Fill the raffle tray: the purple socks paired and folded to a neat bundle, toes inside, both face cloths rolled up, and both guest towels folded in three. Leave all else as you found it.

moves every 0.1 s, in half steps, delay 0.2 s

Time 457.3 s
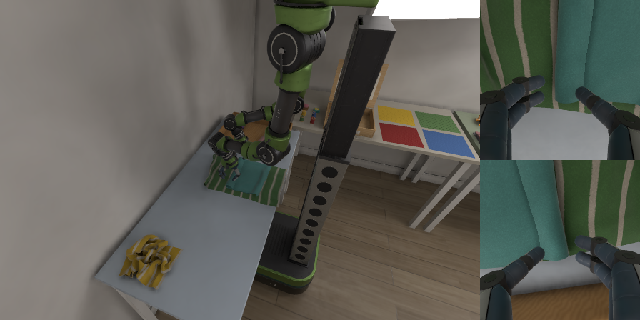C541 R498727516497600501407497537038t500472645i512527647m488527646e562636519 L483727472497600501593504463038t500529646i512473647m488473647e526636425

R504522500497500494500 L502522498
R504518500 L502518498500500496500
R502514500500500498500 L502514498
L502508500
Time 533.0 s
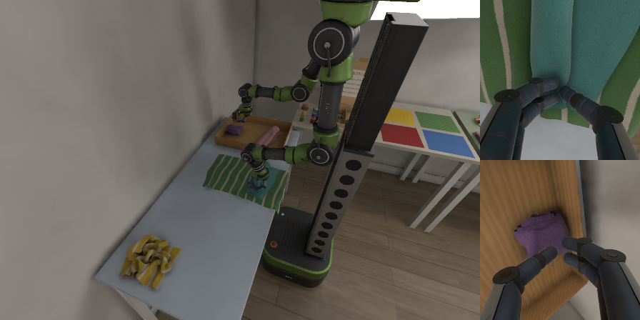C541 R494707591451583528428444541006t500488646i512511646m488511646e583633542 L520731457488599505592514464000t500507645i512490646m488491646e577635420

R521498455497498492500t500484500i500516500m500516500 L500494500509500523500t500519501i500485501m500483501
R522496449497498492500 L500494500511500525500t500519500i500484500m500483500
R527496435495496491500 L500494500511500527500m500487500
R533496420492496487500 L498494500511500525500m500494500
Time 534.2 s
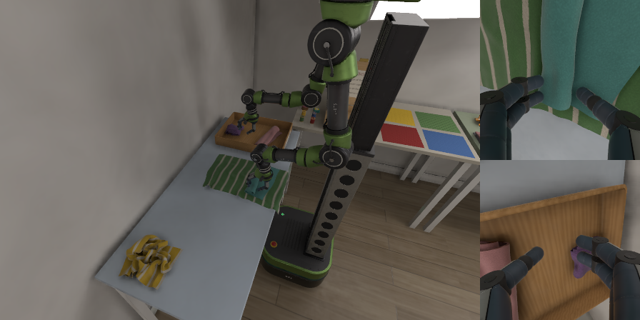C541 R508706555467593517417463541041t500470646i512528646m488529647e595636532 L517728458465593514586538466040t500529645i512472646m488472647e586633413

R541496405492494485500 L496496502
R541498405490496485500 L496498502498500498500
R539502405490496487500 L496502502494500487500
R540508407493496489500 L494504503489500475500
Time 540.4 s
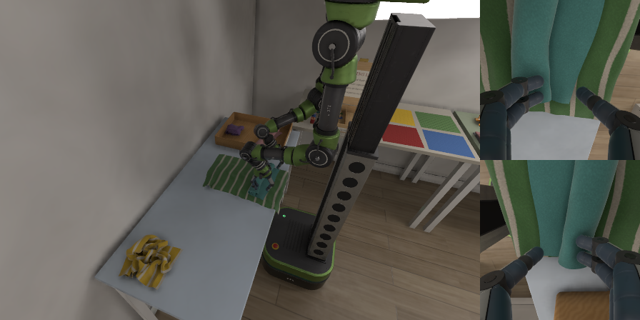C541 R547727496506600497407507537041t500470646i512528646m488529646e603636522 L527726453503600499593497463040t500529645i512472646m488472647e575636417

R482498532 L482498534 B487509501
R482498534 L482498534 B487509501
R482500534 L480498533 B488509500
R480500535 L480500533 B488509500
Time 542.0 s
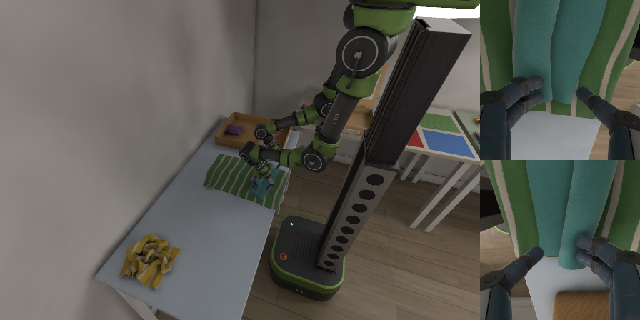C541 R546726496506600498407507536041t500470646i512528646m488529647e604635507 L526726454502600499593497464040t500529645i512472646m488472647e570636412

L502500500
hold
hold
R502496500500500498500 L498496500500500498500
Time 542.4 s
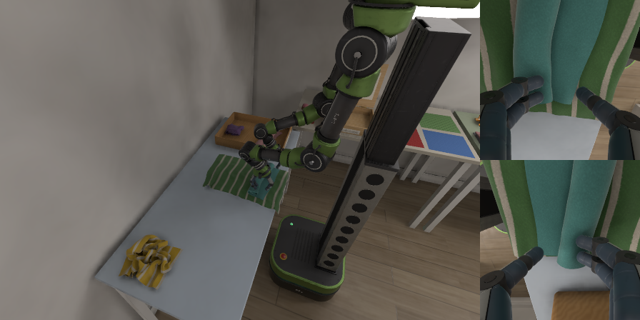C541 R546727496506600498407507536041t500470646i512528646m488529646e604635507 L526726454503600499593497464040t500529645i512472646m488472647e570636412

R502492500497502494500 L494494503500498496500
R500492500498504496500 L491494505500496496500
R500494502498506498500 L489494505500496498500
R500496500
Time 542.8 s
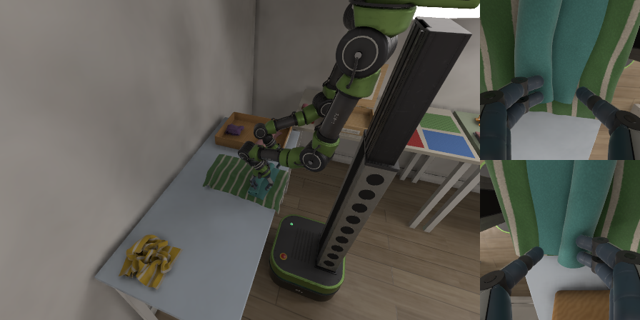C541 R546726496508600497408509537041t500470646i512528646m488529647e604635507 L525726455504600499593496465040t500529645i512472646m488472647e569636413

hold
hold
R500498500t500505500i500496500m500496500 L498498502502500502500t500496500i500504500m500504500
R498496502500498500500t500506500m500495500 L496496502t500495500m500505500
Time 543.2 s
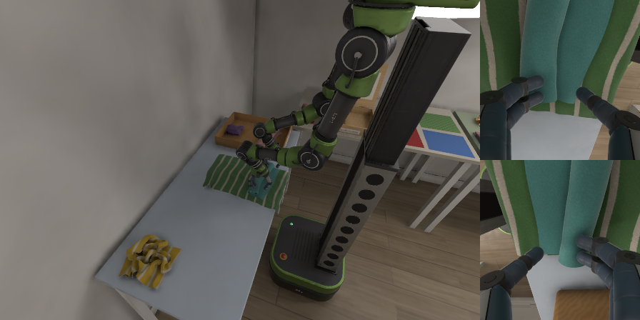C541 R546725496508600496408509539041t500470646i512528646m488529646e604635507 L524725455504600499594496466040t500529645i512472646m488472647e568636413

R496496502500500500500t500506500i500495500m500495500 L494496503t500495500i500504500m500505500
R494496503498502500500t500506500i500496500m500495500 L494496503502498502500t500495500i500504500m500505500
R494496503498504500500t500506500i500496500m500495500 L494496503t500495500i500504500m500505500
R494496503t500506500i500496500m500495500 L496496502500498500500t500495500i500504500m500505500
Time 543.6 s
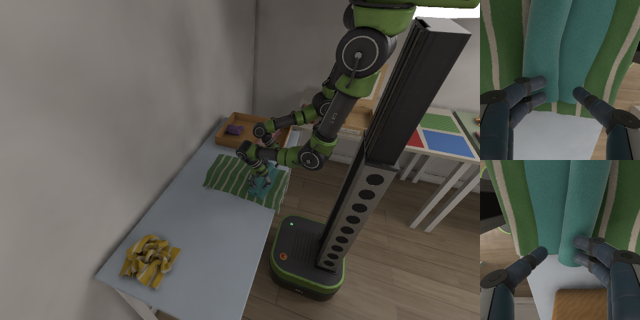C541 R545725497508600496408509539029t500477646i512523646m488523646e603635507 L523725456504600500594497466029t500524645i512476646m488477647e568635413

R496498502t500506500i500496500m500495500 L496498502t500495500i500504500m500505500
R494500503t500506500i500496500m500495500 L494500503t500495500i500504500m500505500
R494500503500500498500t500506500i500496500m500495500 L494500503t500495500i500504500m500505500
R492500503i500496500m500495500 L494500503500500498500t500495500i500504500m500505500
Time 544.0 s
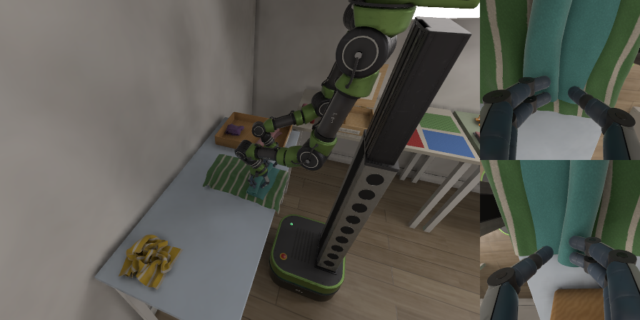C541 R544725497508600495409509540016t500485646i512519646m488517647e602635508 L522725456504600501594497467018t500517645i512481646m488483647e567635414

R494500503i500496500m500495500 L494500503t500495500i500504500m500505500
R494502503500500498500i500496500m500495500 L494500503i500504500
Ri500496500 L494500501i500504500
R496500500t500502499i500499500m500499500 L496502500498500498500i500504500
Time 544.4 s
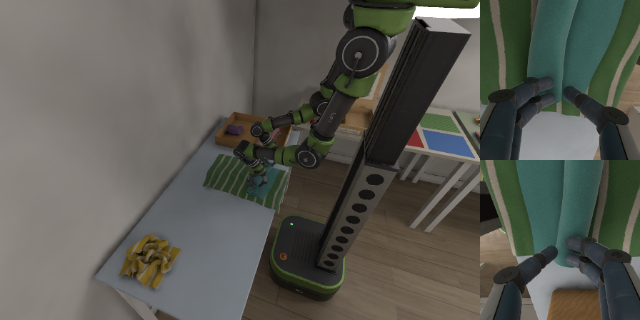C541 R543725498509599495409511540007t500489646i512514646m488512647e600634508 L521725457505600500594496467007t500512645i512486646m488489647e565635415

R500508500502496504500t500500499i500497500m500499500 L500508500498504498500t500497499i500501500m500503499
R504514498507492509500t500499500 L502514500498508502500t500500501i500502500m500501500
R508522497510492521500t500499500 L508520497502506514500t500501500
R510522497513496529500 L510522497507504525500m500499500
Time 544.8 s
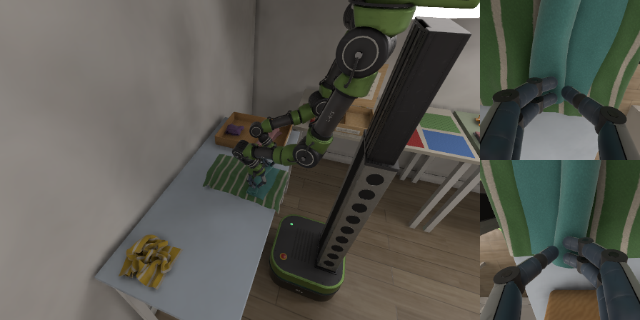C541 R542726498508600496408509538004t500489645i512511646m488510647e599634507 L520726457505600499593495465003t500510645i512488646m488491646e563635416

R510514497509500525500 L510516497509502523500
R506506497506500515500
hold
hold
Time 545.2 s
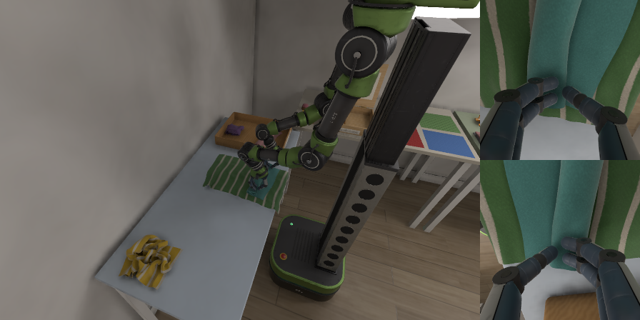C541 R543729498495600502407494537004t500489645i512510646m488510647e608636507 L521729457494600503593507463004t500511645i512490646m488490646e569636413

hold
hold
Rm500501500
hold
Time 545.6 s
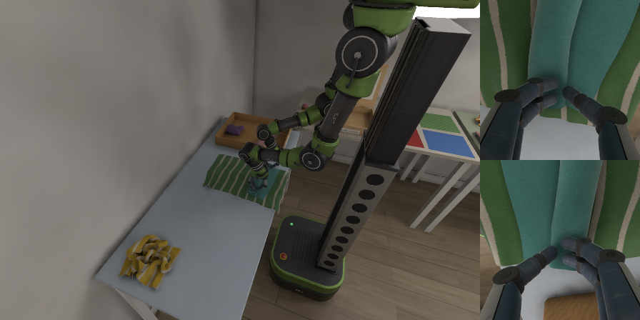C541 R542729498494600503407493537004t500489645i512510646m488509646e608636507 L521729457493600503593507463004t500511645i512490646m488490646e569636412

R506498497 L504498500
L504498500
L502498500
hold
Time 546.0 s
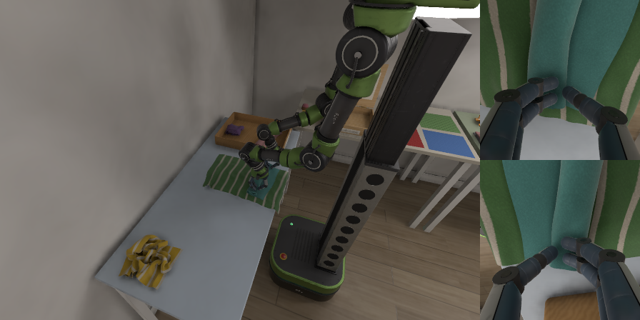C541 R543729497494600503407493537004t500489645i512510646m488510646e608636507 L521729457493600503593508463004t500511645i512490646m488490646e570636412

hold
R500498502506500515500t500491500i500509500m500510500 L500498500504500514500t500509500i500491500m500491500
R498498502511500529500t500482500i500518500m500521499 L500498498509500529500t500517500i500483500m500482500
R500496502515500541500t500481500i500520500m500527499 L502496498513500541500t500519500i500481500m500481500
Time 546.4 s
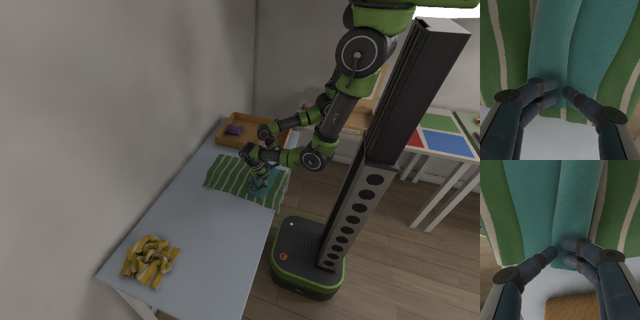C541 R543729498492600503407491537008t500487645i512511646m488512646e609636507 L521729457492600504593509463008t500513645i512488646m488488646e570636412

R502494500515500543500i500514500m500516500 L504494498515500543500
R502494500512500535500t500494500m500505500 L502492500514500533500
R498494500509500523500m500498501 L498494502511500523500
R494496503 L494496503
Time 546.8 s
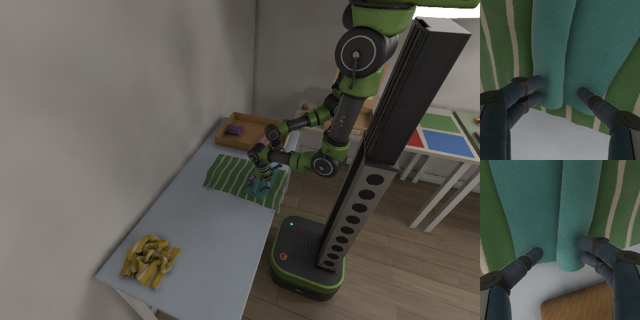C541 R542729498470595512412468535046t500469645i512530646m488534646e622636508 L521728457470595511588532465044t500532645i512470646m488470646e581636403

R492496503 L492496503
R492498503m500499500 L494498501
R494498503m500499500 L494498501
R496496502 L496496502
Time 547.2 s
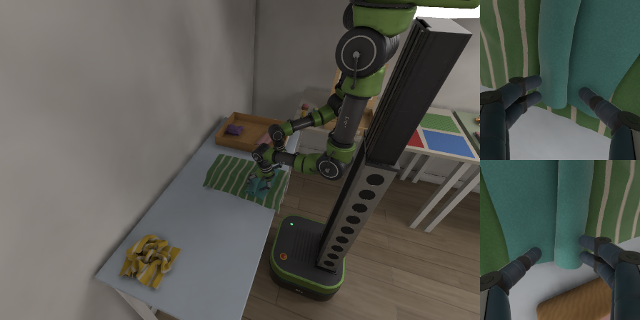C541 R541728499465593514414463534046t500468645i512531646m488532647e624636508 L519728457465593514586537466045t500532645i512469646m488469646e582636402

R496496502 L496496502
R494496503 L494496503
R494498503 L494496503
R494498501 L494498503
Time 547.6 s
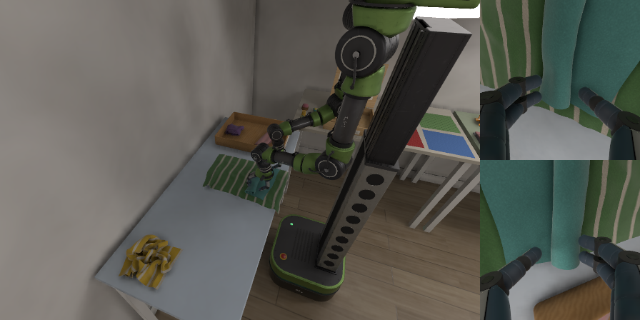C541 R540728499465593514414463534046t500468645i512531646m488531647e623636508 L518727458465593514586537466045t500532645i512469646m488469646e581636402

R496498500500500498500 L496498500498500498500
R496502500494500487500 L496502500494500487500
R496506502489500473500 L494506503489500471500
R492508503486500461500 L492508503486498461500
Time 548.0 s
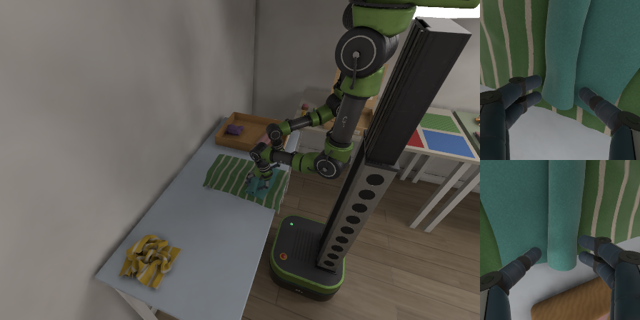C541 R539728499468594513413465535046t500468645i512531646m488531647e621636508 L517727458467594513587535465045t500532645i512469646m488469646e580636404

R491510505483500458500 L491510505483500458500
R490510503483500456500 L492510503483500456500
R494510503483500456500 L494510503483500456500
R496510502483500456500 L496510502483500456500
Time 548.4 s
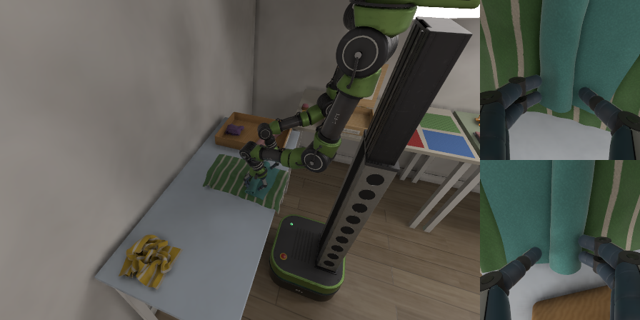C541 R538730500490599504408489537046t500468645i512531646m488531647e605635507 L516730458490599504592511463045t500532645i512469646m488469646e567635415

R498510500483500458500 L498508500483500458500
R500506500489500471500 L498504500489500471500
R502500500494500485500 L500500500
R504500500i500501501 L504498500497500494500
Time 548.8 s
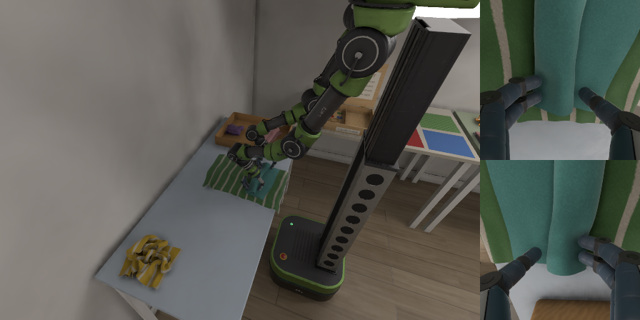C541 R537732500514599494408515536045t500468645i512530646m488531647e585630508 L516731459514599494592485464045t500532645i512469646m488470646e549629427

hold
hold
Lm500499500
L500500500m500499501
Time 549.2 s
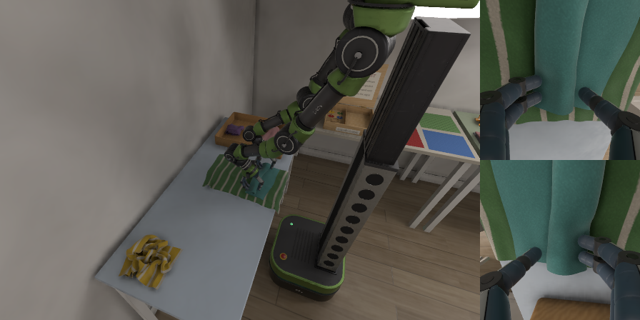C541 R538731500516598493408517536046t500468645i512531646m488531647e583629508 L516731459516598493592482464045t500532645i512469646m488470646e547628428

Lm500499501
Lm500499501
R502498500t500497501i500504501m500503500 L502498498500500502500t500502500i500497500m500496500
R498494500502500504500i500505501 L504492498503500506500m500495500
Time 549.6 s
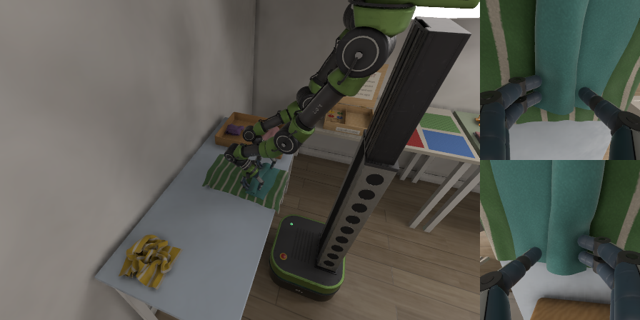C541 R537731500516598493409518536045t500468645i512530647m488531647e583629508 L516731459516598493591482464046t500532645i512469646m488469647e547628428

R492492503505500507500t500498500m500504500 L502490500505500507500t500502500
R487494506i500505500 L496492502m500499500
R485498506m500501500 L489498505m500501500
R487506506i500501500m500499500 L487508506
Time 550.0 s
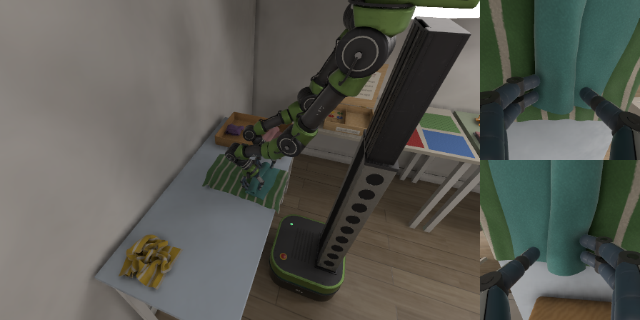C541 R536731500513599495408514537052t500466646i512534647m488534647e584630508 L516730459513599495592486463051t500534645i512467646m488465647e550630426

R493510505i500498500 L492512503
R502510500500500502500 L502508500500500502500
R513504494500500504500 L515502494500500504500
R525496489503500506500 L525496491503500506500
